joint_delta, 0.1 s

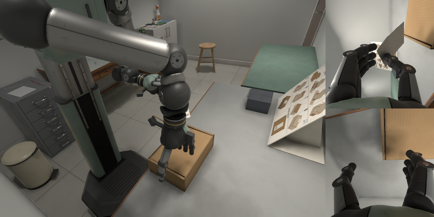R joints 93 4 -120 62 -68 14 57, 620 -71 937, 1 -8 -100, -5 100 -8, 118, tips 0 -68 145, 23 67 147, 0 67 147, -23 67 147. L joints -13 27 -57 129 68 -15 -18, 459 156 1016, 98 8 -16, -17 16 -97, 17, tips 0 19 145, 23 -15 147, 0 -16 146, -23 -16 147. Torso joints 834. Base. Camera 840 -344 1388, -55 61 -58, 78 62 -9

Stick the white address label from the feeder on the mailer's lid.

R500490500493496501503501t500499500i500500500m500500500r500500500 L497512504503498499514499t500500500i500500500m500499500r500500500 B504470500
